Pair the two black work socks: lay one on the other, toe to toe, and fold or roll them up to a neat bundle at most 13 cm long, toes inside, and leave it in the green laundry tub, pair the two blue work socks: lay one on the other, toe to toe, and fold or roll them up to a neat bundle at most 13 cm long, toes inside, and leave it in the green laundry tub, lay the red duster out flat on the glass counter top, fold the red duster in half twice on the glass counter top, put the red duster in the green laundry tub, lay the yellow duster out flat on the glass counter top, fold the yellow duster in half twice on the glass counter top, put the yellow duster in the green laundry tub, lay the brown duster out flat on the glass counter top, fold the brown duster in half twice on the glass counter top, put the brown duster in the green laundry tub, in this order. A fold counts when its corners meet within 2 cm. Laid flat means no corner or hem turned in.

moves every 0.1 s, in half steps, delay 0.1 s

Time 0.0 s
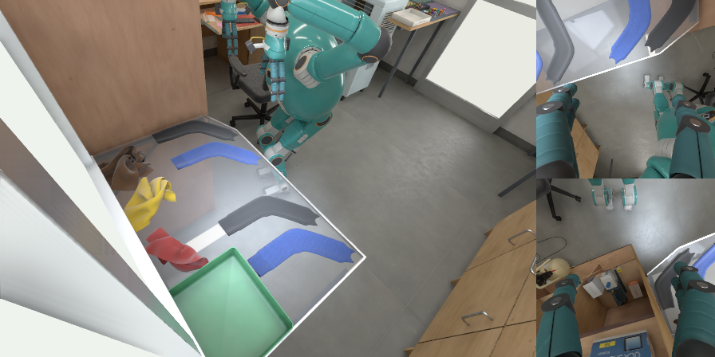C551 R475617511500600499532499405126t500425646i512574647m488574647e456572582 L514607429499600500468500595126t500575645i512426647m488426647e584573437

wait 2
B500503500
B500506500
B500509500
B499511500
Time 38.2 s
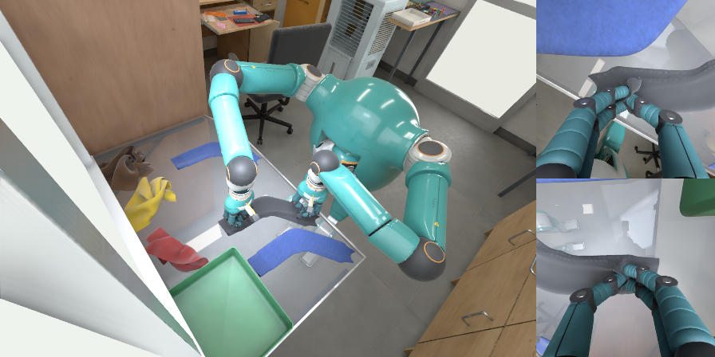C551 R497675347500600500423500436000t500492646i512504647m488503647e482600419 L550676359501600500404501530000t500508646i512496646m488497647e597623301

R500504500 L500506500501500501500
hold
hold
hold
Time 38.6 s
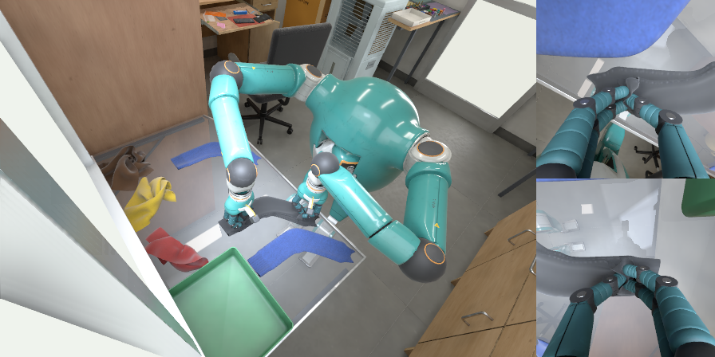C551 R497676347500600499423499436000t500492646i512504647m488503647e482600418 L550677359500600500404500530000t500508646i512496646m488497647e598624301

hold
L497500497
R501502499 L497500494
L497502492
R501504499 L497504492
hold
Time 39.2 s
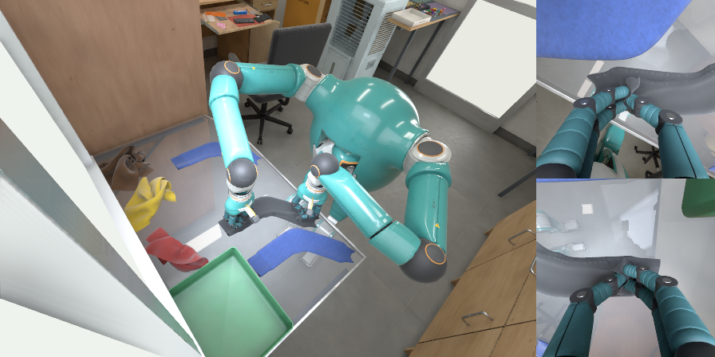C551 R497676347500600499423499436000t500492646i512504647m488503647e482601418 L550677357500600500405500530000t500508646i512496646m488497647e599625301

hold
hold
R497502497t500522488i500485492m500486492 L504500499t500479489i500513493m500515492
R494502497t500505495i500500497m500501497 L506500497t500495495i500499498m500499497
R493502496t500486499i500517500m500517500 L506502497t500514499i500482500m500484499
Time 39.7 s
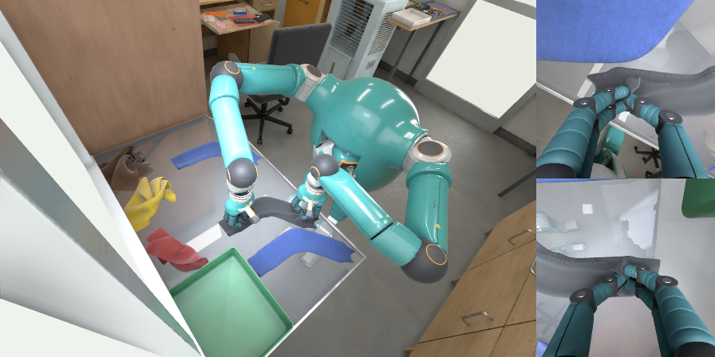C551 R497676347500600499423499436000t500492646i512505646m488503647e482601418 L550677357500600500404500530000t500508646i512496646m488496647e600625300

R494502494t500480499i500519500m500523500 L507502499t500521500i500481500m500477500
R494500494t500478501i500523501m500523501 L507500499t500522501i500479501m500477501
R496500496t500485500i500513500m500513500 L507500499t500513501i500488501m500487501
R496500496t500491500i500506500m500505500 L507500499
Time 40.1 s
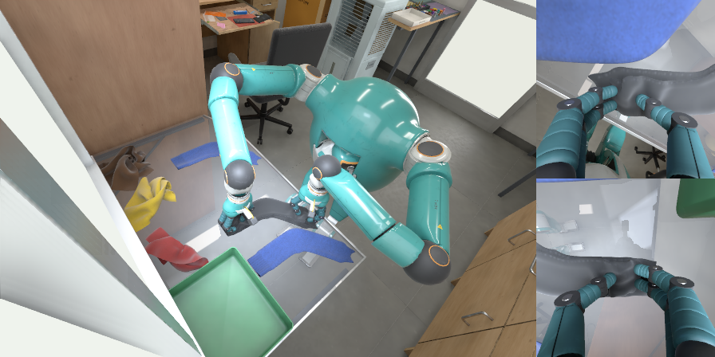C551 R496676346500600499423499436031t500475645i512522646m488523646e483601417 L551677356500600500404500530031t500526645i512478646m488477646e600625300

R496500496t500498500 L506500497t500501500
R496500496 L506500497t500499500
R494502494t500503500 L507500499
R493500496 L507500499
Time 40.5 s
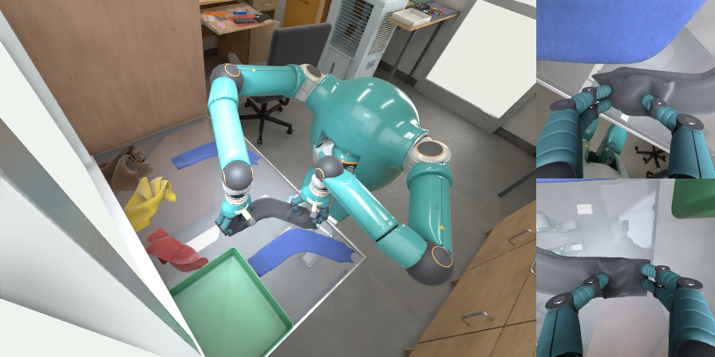C551 R495676345500600499423500436043t500468645i512528646m488528646e483602417 L553677356500600500405500530041t500530645i512472647m488472647e602625299

R494500497t500502500 L506500497t500499500
R496500496t500502500 L506500497
R496500496 L504502499
L503502500
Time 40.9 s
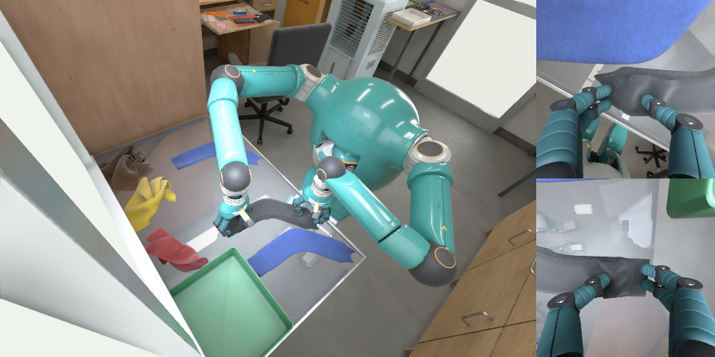C551 R494676344500600499423500436041t500470645i512528646m488528646e483602416 L554677356500600500404500530040t500529645i512472647m488472647e603624299

Rt500501501
hold
hold
R500482500 L500480500
R500462500 L500460500
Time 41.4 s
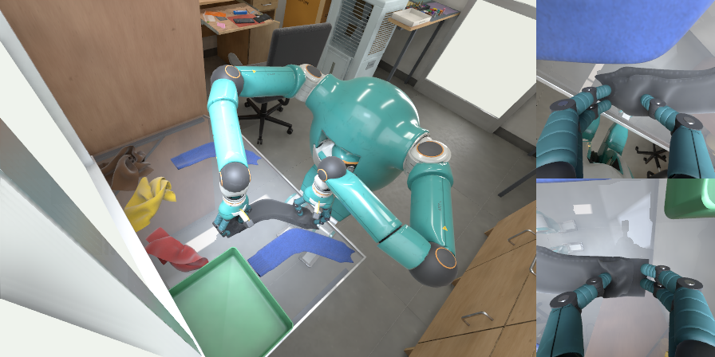C551 R494676344500600499423500436040t500471646i512528646m488528646e483602416 L554677356500600500404500530040t500529645i512472647m488472647e603625299

R497454503t500500499e504476504 L500448500
R496460504e506476506 L501446499e501462501
R494462506 L500442497
R494460506t500499500 L499446499
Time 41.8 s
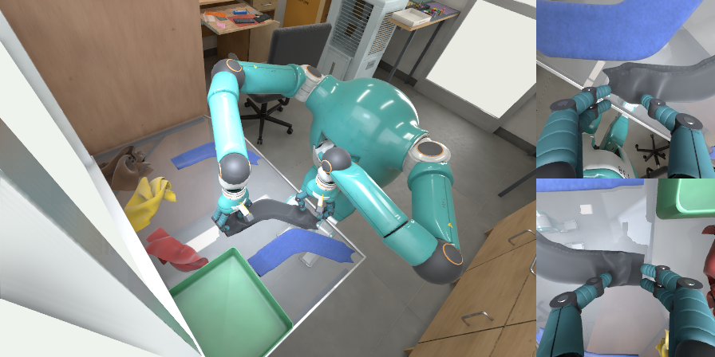C551 R493668344500600500423500436039t500472645i512528646m488528646e484598417 L555667356500600501404500530040t500529645i512472647m488472647e603619299

R496466507 L500470500
R496464504
R497476503
hold
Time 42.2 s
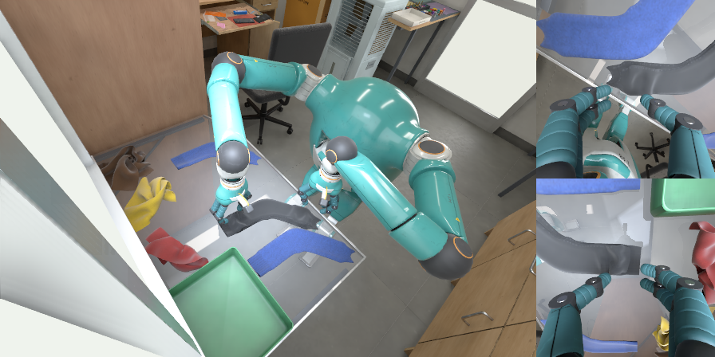C551 R492659346500600499423499436040t500471645i512528646m488528646e484594420 L555660355500600501404500530040t500529645i512472647m488472647e603614299

R500500500503500500500
hold
R500502500500500500500
hold
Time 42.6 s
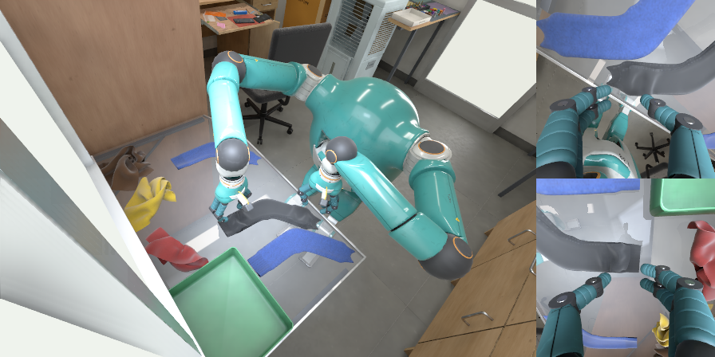C551 R492659346500600500423500436040t500471645i512528646m488528646e484594419 L555660355500600501404500530040t500529645i512472647m488472647e603614299

hold
R489500514t500503500i500497500m500497500 L500510500t500496500i500504500m500504500
R476500530t500505499 L501522499t500497499i500503499m500503499
R465498544t500502500 L501528499t500490497i500509498m500509498
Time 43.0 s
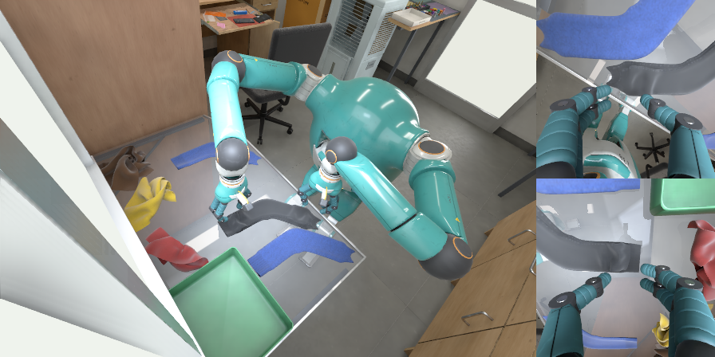C551 R491659347500600500423500436039t500471645i512528646m488527646e483594420 L555660355500600501404500530039t500528645i512473647m488473647e603614299

R459498552t500505499i500497499m500496499e479492550 L500528497t500498500i500502500m500502500
R455498560t500511497i500492498m500492498e478492562 L501528496t500493499i500506499m500506499
R451498567t500501500i500499500m500499500e476498567 L501526496t500503502i500498501m500498501
R446500571t500495501i500502501m500503501e478502571 L501526496
